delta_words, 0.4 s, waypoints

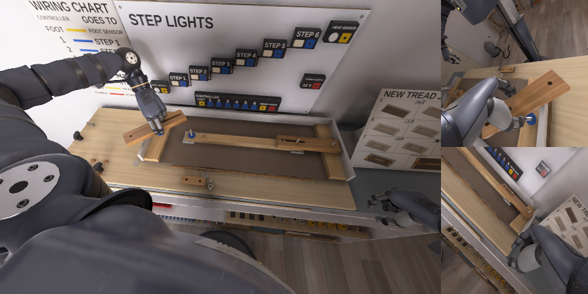R 434 477 103, 0 100 0, -12 0 99, 8, tips 15 30 125, 15 63 126, 6 43 74, -10 40 66, -21 39 59. L -247 467 413, -5 100 7, -55 -9 83, 47, tips 15 -15 124, 23 -77 126, 6 -77 126, -10 -43 56, -22 -42 51. Base. Head 26 56. Camera 1469, 0 83 56, 100 0 0

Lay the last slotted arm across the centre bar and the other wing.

R right 0 tipaway 0 open 1t500500500i500500500m500500500r500500500l500500500 L right 53 away 8 cw 26 close 15t501480496i499511498m499511497r500501500l500500500 B500500500 E499500
